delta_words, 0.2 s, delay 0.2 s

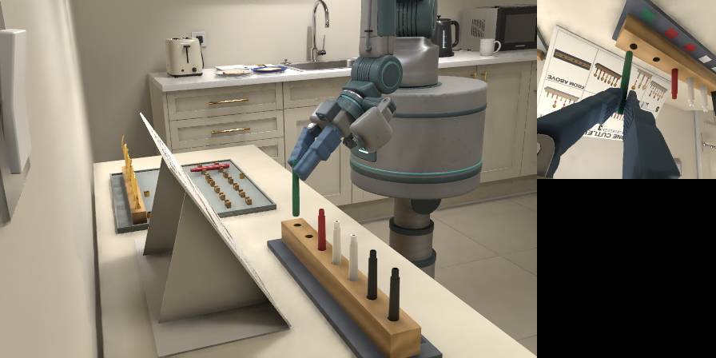R 47 282 942, -64 63 -45, 56 -3 -83, 8. Base. Camera 444, -1 30 95, 100 4 0

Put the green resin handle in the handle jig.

R down 15 away 1 tipnear 4 tipright 1 close 8 B500500500
